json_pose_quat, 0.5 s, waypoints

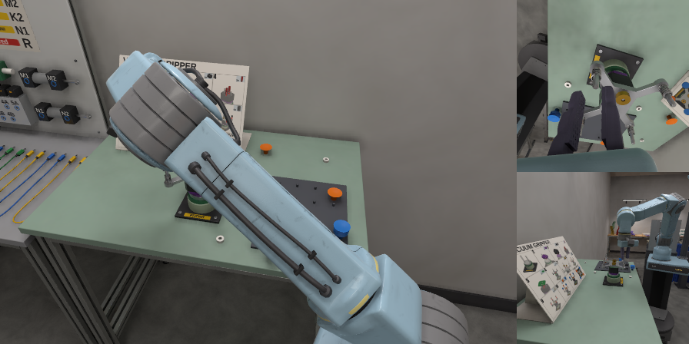R 629 -202 182, 0 0 -100, 73 -69 0, 21. Base. Camera 149 261 651, 35 -70 -62, -89 -46 2
{"arm": {"position": [0.629, -0.202, 0.182], "rotation": [0.001, -0.918, -0.397, 0.000], "gripper": 0.021}, "base": [0.000, 0.000, 0.000]}

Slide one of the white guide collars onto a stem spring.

{"arm": {"position": [0.603, -0.217, 0.208], "rotation": [-0.008, -0.844, -0.537, 0.015], "gripper": 0.028}}
